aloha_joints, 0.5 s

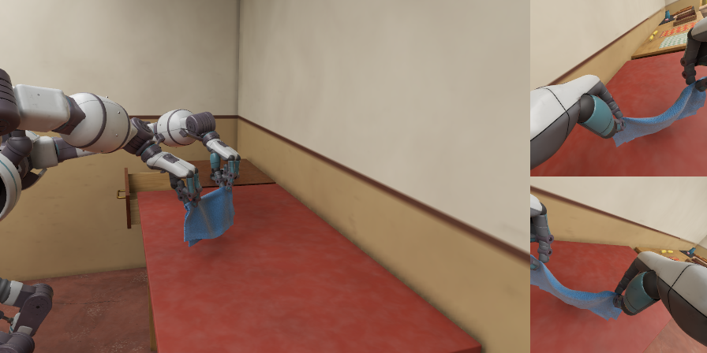R joints 12 131 38 127 71 -75 116, 718 -286 972, 25 2 -97, 72 -67 17, 0, tips 20 49 152, 24 71 153, 9 56 79. L joints 136 25 -80 88 87 -55 25, 853 -139 972, 0 -25 -97, -72 68 -17, 0, tips 24 -47 152, 25 -70 154, 9 -56 79. Torso joints 206. Base. Camera 614 -1487 1379, 26 93 -26, 97 -26 4
[2.366, 0.433, -1.390, 1.530, 1.510, -0.966, 0.433, 0.00, 0.024, -0.047, 0.152, 0.025, -0.070, 0.154, 0.009, -0.056, 0.079, 0.203, 2.288, 0.660, 2.220, 1.232, -1.314, 2.029, 0.00, 0.020, 0.049, 0.152, 0.024, 0.071, 0.153, 0.009, 0.056, 0.079, 0.206, 0.000, 0.000, 0.000]

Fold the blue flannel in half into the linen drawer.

[2.367, 0.434, -1.390, 1.531, 1.510, -0.967, 0.434, 0.00, 0.023, -0.058, 0.149, 0.026, -0.059, 0.150, 0.009, -0.055, 0.079, 0.204, 2.287, 0.660, 2.222, 1.230, -1.314, 2.030, 0.00, 0.022, 0.058, 0.149, 0.025, 0.062, 0.150, 0.009, 0.055, 0.079, 0.206, -0.005, 0.078, 0.166]
